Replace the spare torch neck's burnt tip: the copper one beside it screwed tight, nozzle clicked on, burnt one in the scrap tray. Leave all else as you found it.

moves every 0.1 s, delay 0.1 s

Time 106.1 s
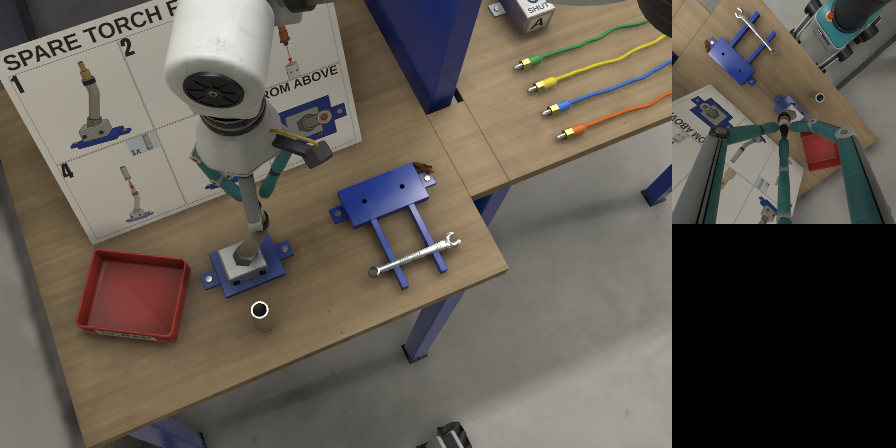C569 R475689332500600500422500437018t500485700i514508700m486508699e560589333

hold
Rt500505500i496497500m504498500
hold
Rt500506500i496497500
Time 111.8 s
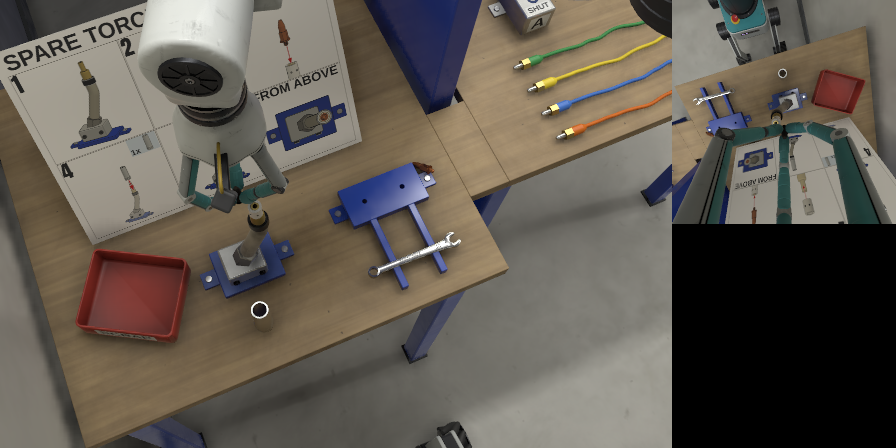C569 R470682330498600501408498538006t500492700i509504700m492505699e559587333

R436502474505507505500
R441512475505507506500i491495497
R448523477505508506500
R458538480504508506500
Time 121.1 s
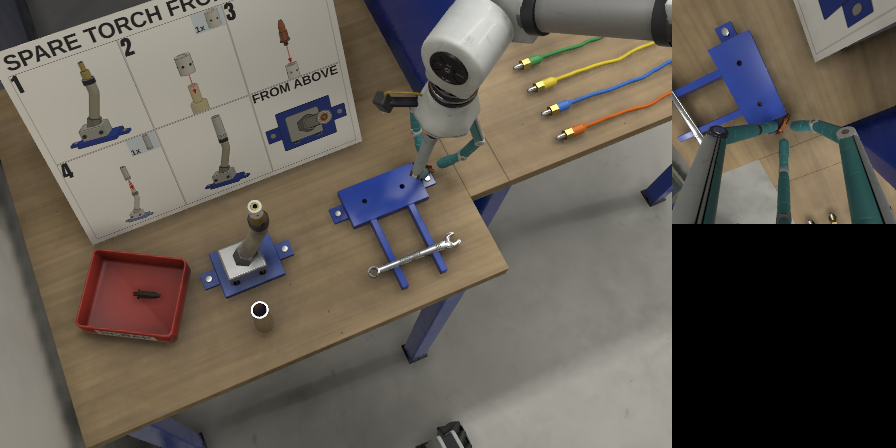C569 R534736368500600501549499587022t500483700i515509700m485508699e600614332

R502502504502490500500
R502500505502487500500
R503501506502484500500
R502501506502482500500
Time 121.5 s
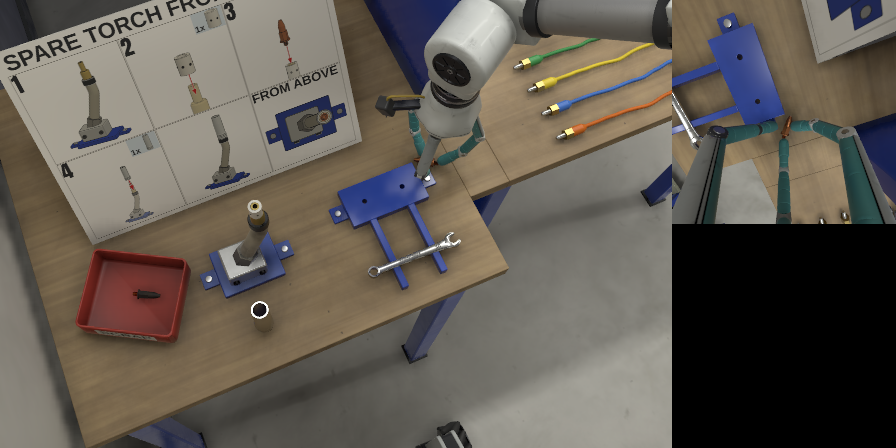C569 R534737370499600503538498592022t500483700i515509700m485508699e600615331

R502501506503481500500
R501501505503480500500
R501501506503479500500m500501500
R501501506503478499500t500500499
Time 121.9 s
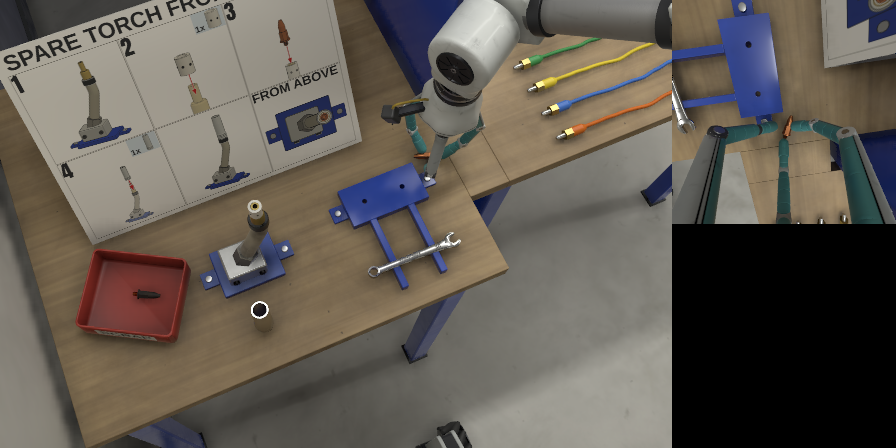C569 R535737372498600505521496598022t500483700i515509700m485508699e600615331

R501501505502483499500
hold
hold
hold
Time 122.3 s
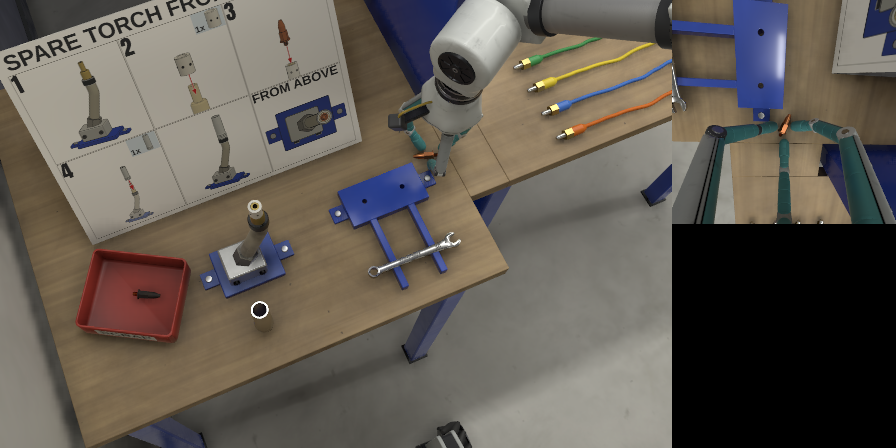C569 R535738374498600506504494600022t500483699i515509700m485509699e600615331

hold
hold
hold
R499499498
R498498498
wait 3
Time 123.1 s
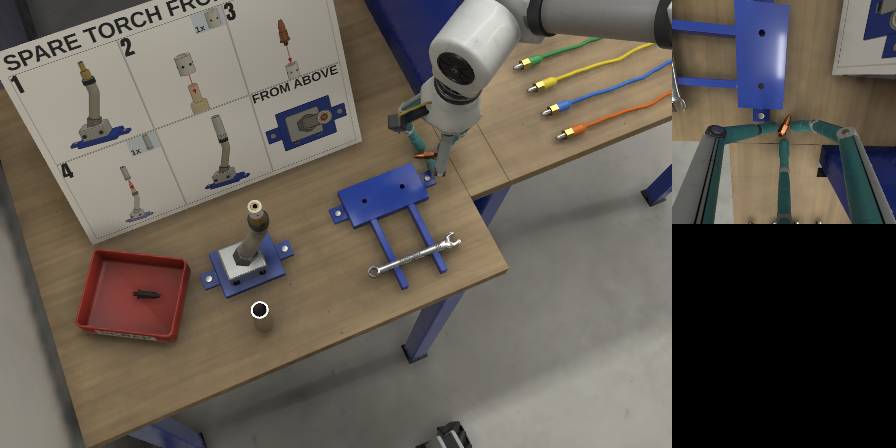C569 R535738374498600506504494600022t500483699i515509700m485509699e600615331

hold
R498499499500498500500
R495499499501496500500
R494500499501495500500
R493500499501495500500
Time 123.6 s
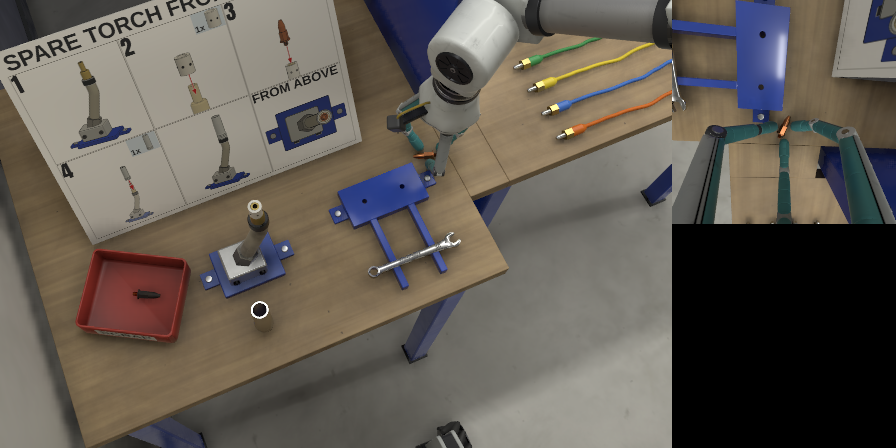C569 R534738374498600507501494600022t500483699i515509700m485509699e599615331

R494501499501496500500
R496502499
hold
hold
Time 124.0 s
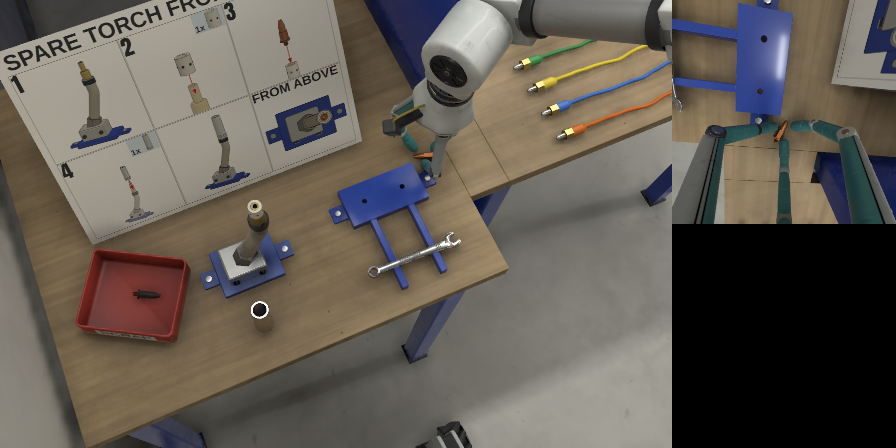C569 R532739374497600507497493600022t500483699i515509700m485509699e598616331

Rt500500501
Rt500503501i495497500m504497500
hold
Rt500505500i495497500m504497500
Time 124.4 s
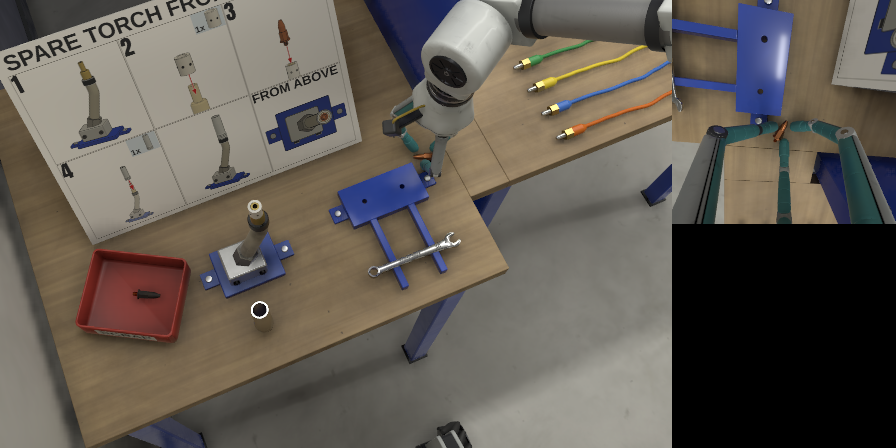C569 R532739374497600507497493600016t500485700i512507700m488507699e598616331

Rt500505500i495497500m504497500
Rt500501500i495497500m504498500
Ri499499500m501500500
Rt500505498i495496497m504497498
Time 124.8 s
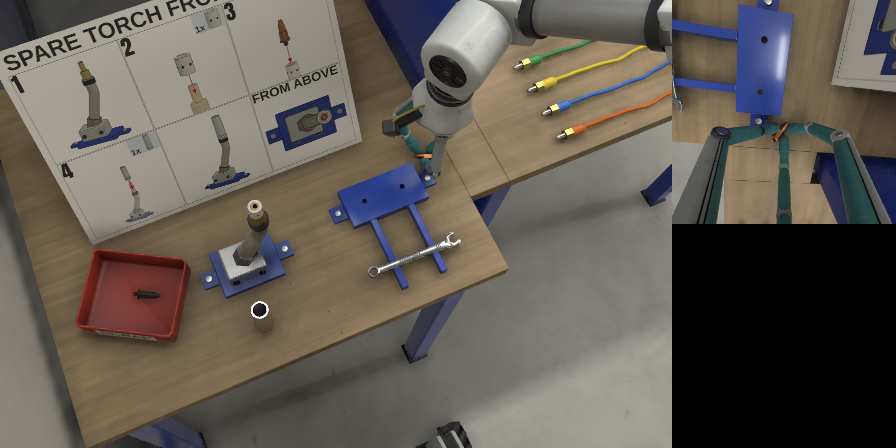C569 R532739374497600507497493600011t500486700i508506701m491506700e598616331

Rt500508498i493495496m506495497
hold
Rt500507498i497495499m505495498
Ri499496500m504494498
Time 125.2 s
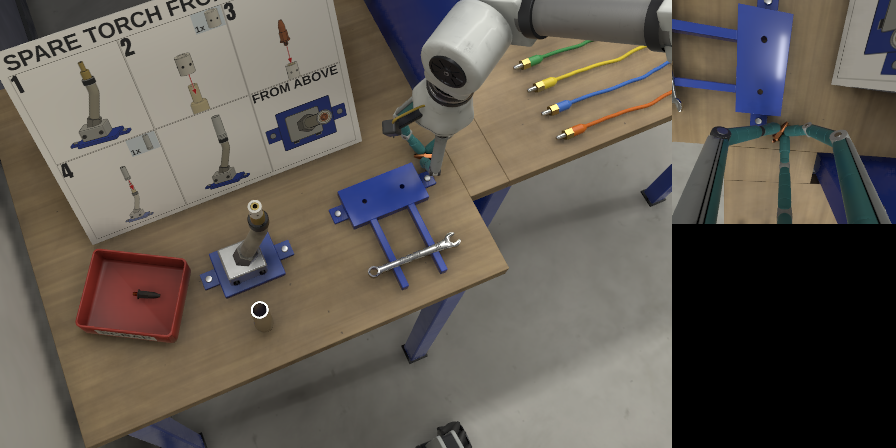C569 R532739374497600507497493600006t500487699i504505698m493506699e598616331

Ri500495500
hold
hold
R501498499500499500500
R502497499500497499500m503493498
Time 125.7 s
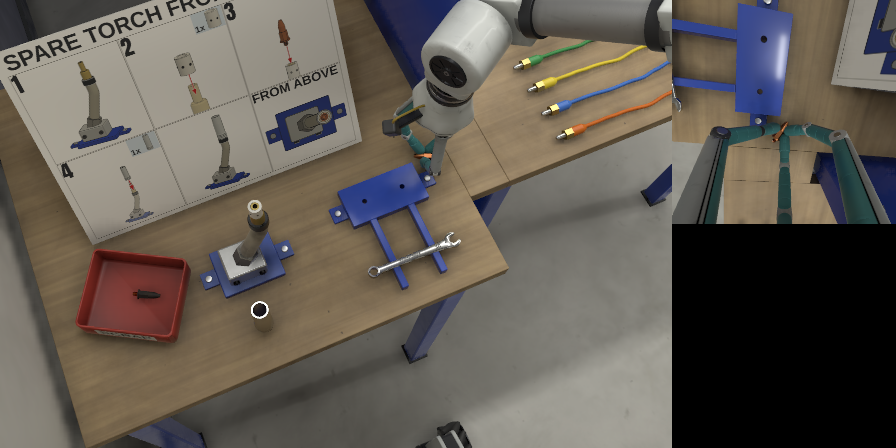C569 R532739374497600507497493600006t500487699i505504699m493505699e598616331

R504497498500491499500
R507497497499485498500
R508498494498481498500i495496497m505497498
R508498493497480498500
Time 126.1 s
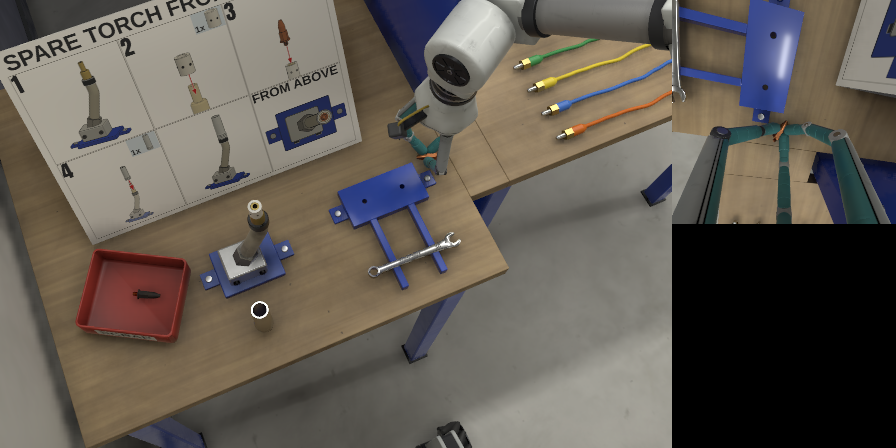C569 R534738373498600506485494599005t500487699i505504699m494504698e599615331

R507498491497480498500
R507499491497482498500
R505500492498486498500
R504501494498491499500
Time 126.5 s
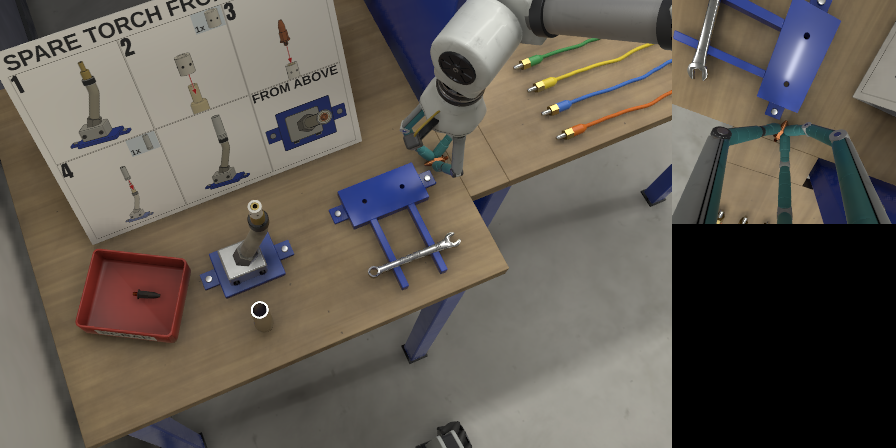C569 R536738371499600503468497595004t500488699i505504698m495505698e600615331

R502501496499495499500
Ri496496498m503496498
Rt500502499i499498499m500498499
Rt500497500i506502500m494501500
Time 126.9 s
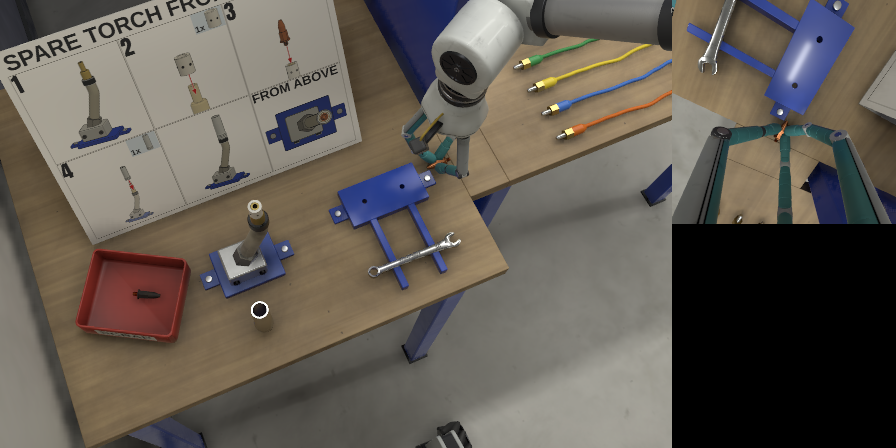C569 R537738370499600502462498593004t500489699i505505698m495505698e601615331

Rt500493501i511504502m490504502
Rt500493501i511504502m489504502
Rm492503502
Rt500499500i502501500m498501500
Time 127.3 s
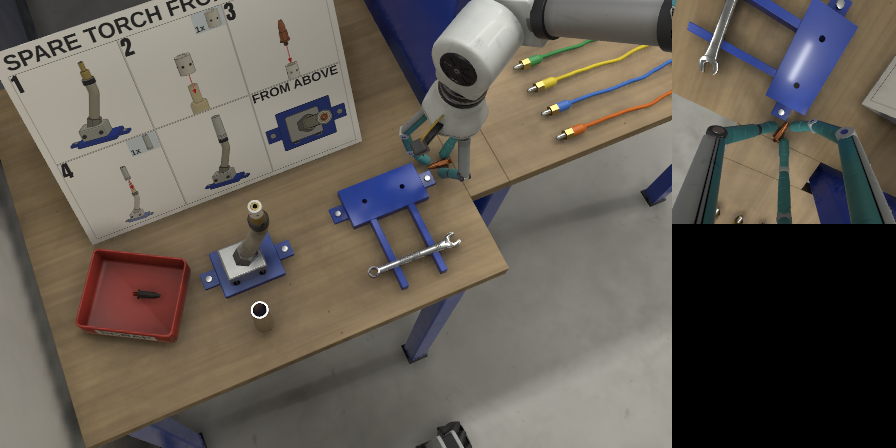C569 R537739370500600502462498593024t500482700i515509700m484509700e601615331

hold
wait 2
R500487498
R500475498500502500500
R502459497499506500500
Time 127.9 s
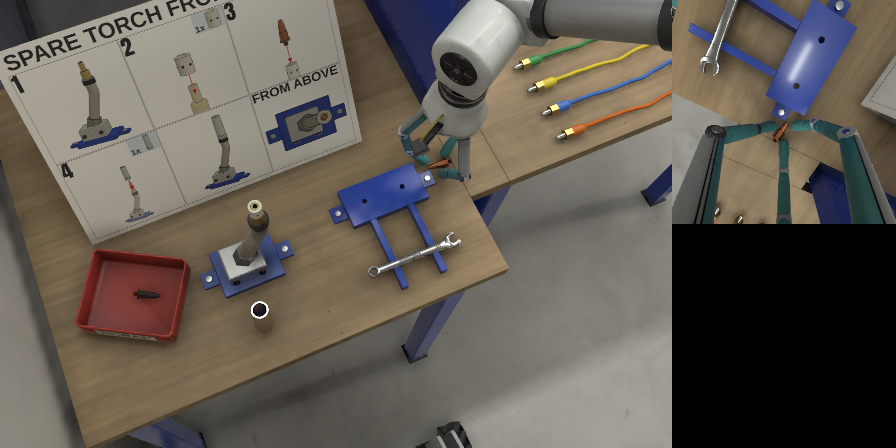C569 R537738370500600502462498593024t500481699i516509700m484509699e601615331

R503452495498510499500e517470506
R502461495498509499500
R501475496
hold
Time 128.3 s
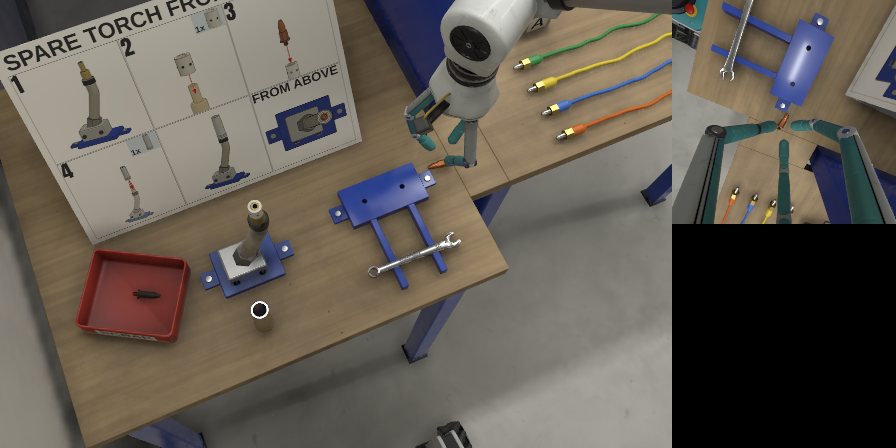C569 R538725369500600501470499595024t500481699i516509700m484509699e605607333

R500495499
hold
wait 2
Rt500489503i510506503m490506503
Rt500464506i531518506m469518506
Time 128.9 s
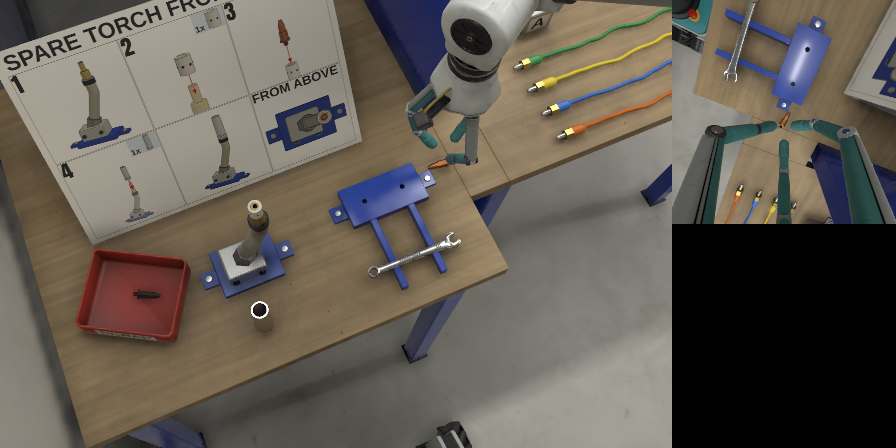C569 R538724369501600500471500596025t500481700i516509700m484509699e606606333

Rt500440503i553531503m448530503
Rt500439497i555532497m446531497
Rt500460494i537521494m463521494
Ri516509495
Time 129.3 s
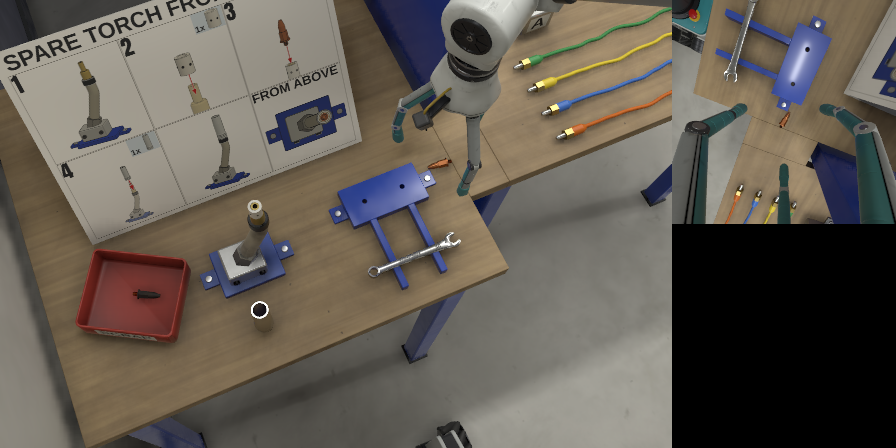C569 R538724369501600500471500596159t500413702i575543703m426543703e606606333

hold
hold
R499501499t500502500i498499500m502499500
R499504500t500508500i493496500m507496500
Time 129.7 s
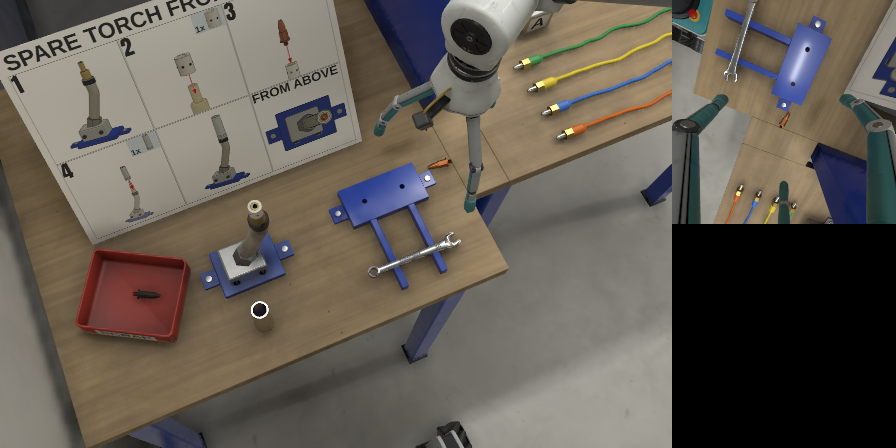C569 R538724369501600500471500596175t500405700i583548700m417548700e606606333

R499506500t500511500i490494500m510495500
R499507501t500511500i491495500m509495500
R499507501t500511500i491495500m509495500
R498507501t500511500i491495500m509495500
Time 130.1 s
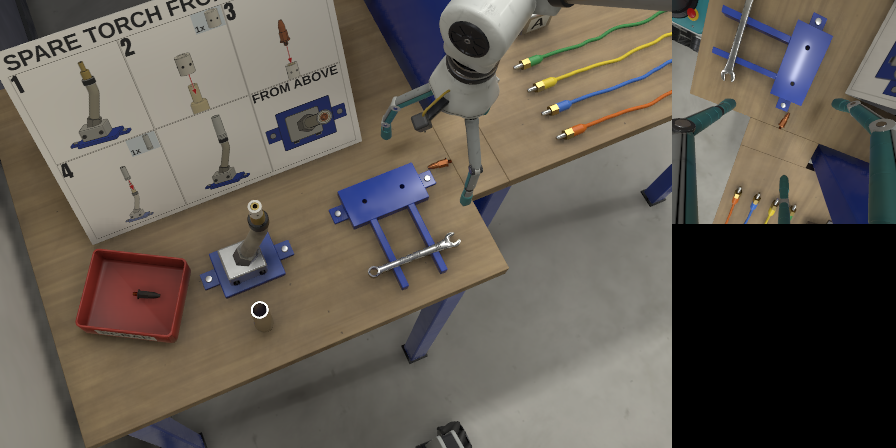C569 R538726370501600500471500596150t500419700i570541700m430541700e605607333

R498507500t500511499i491495499m509495499
R499507500t500511500i491495500m509495500
R499505500t500511500i490494500m509494500
Rt500512500i489494500m510494500
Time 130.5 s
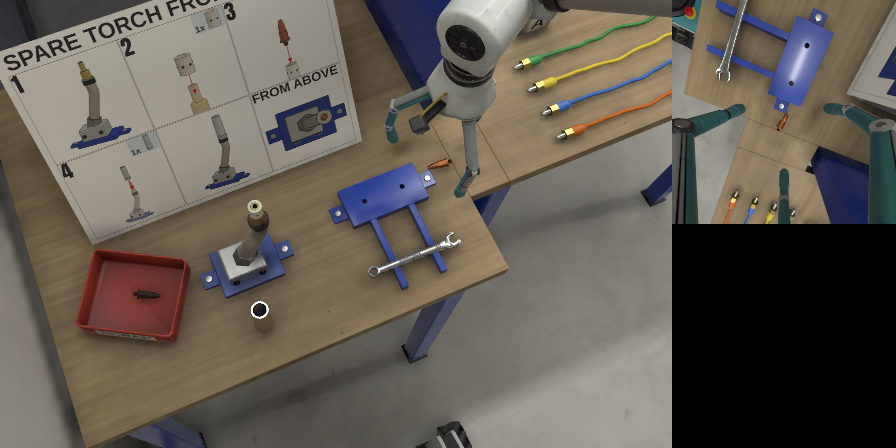C569 R537729370501600500471500596125t500432700i560535700m440535700e604609333

Rt500511500i490494500m510494500
R500499499t500512500i490494500m510494500
Rt500512500i490494500m510494500
Rt500512500i490494500m510494500
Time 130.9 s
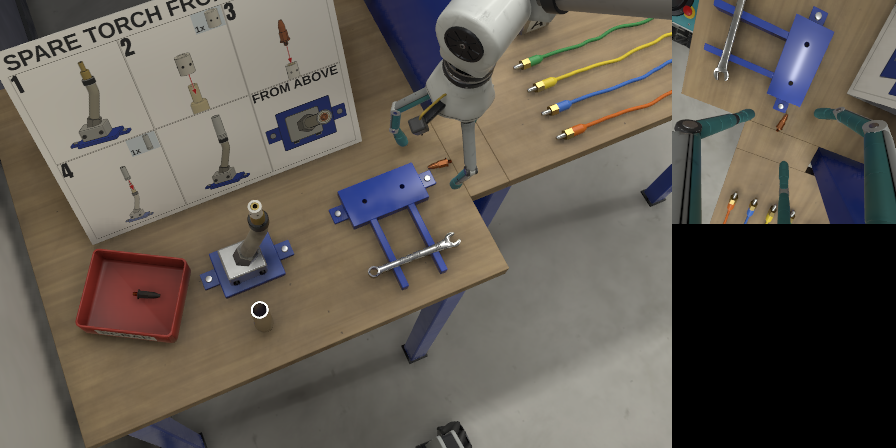C569 R537729370501600500471500596095t500448700i547527700m452527700e603609333

Rt500512489i490494494m510494497
R500502499t500512478i490494484m510494486
R499509499t500512470i490494474m510494477
R499512499t500511480i490495475m510494473
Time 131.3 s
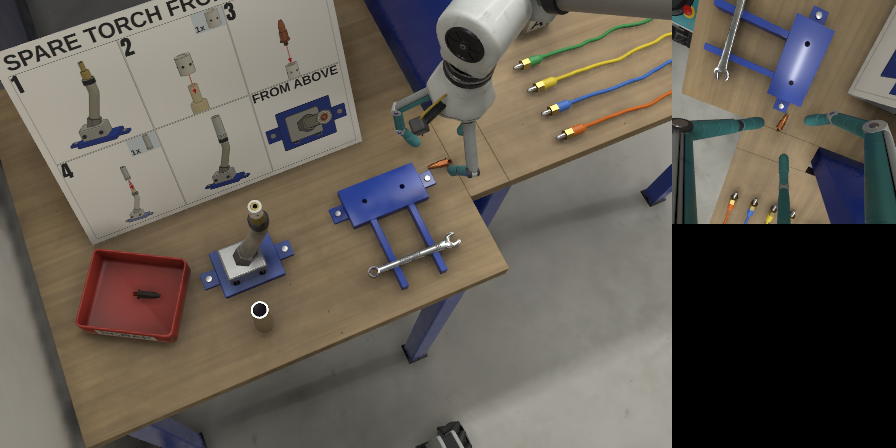C569 R538730370501600500471500596056t500467677i530517683m469517686e603610333

Rt500511490i491495484m509495481
Rt500510498i491495494m509495491
R500501498t500506500i495497499m508496498
Rt500504500i496497500m504498500
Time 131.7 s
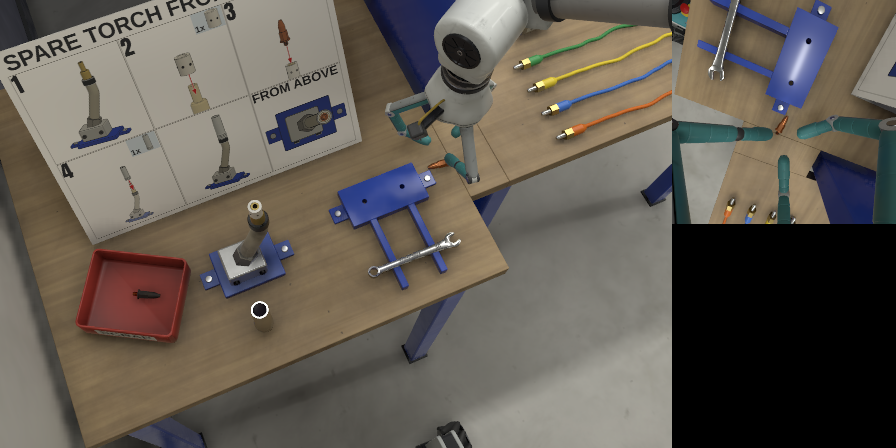C569 R537733370501600500471500596030t500480668i519511668m481511667e602611332

Rt500501500i499499500m501500500
Rt500504498i496497498m503498498
Rt500501499i499500499m501499499
Rt500503498i496498498m504498498
Rt500498501i500500501m500500501
Ri500500501
hold
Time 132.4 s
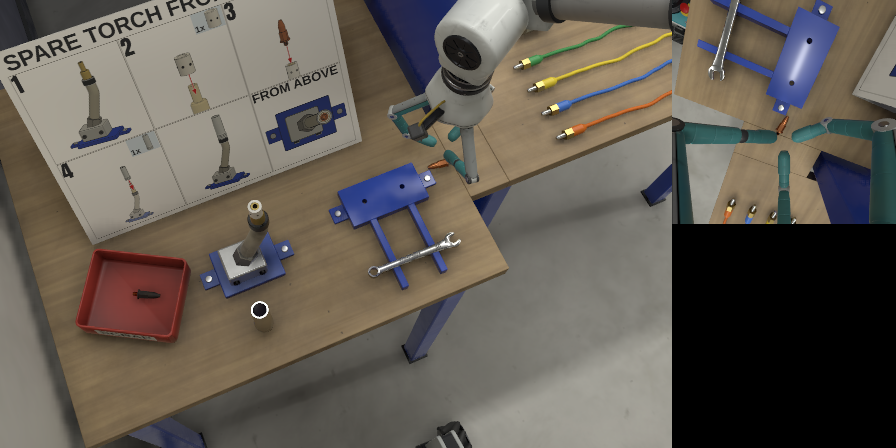C569 R538733370501600500471500596024t500482667i516509667m484509667e602612332

hold
R499509499500501500500
R499520499
R499529499
R500531500500501500500
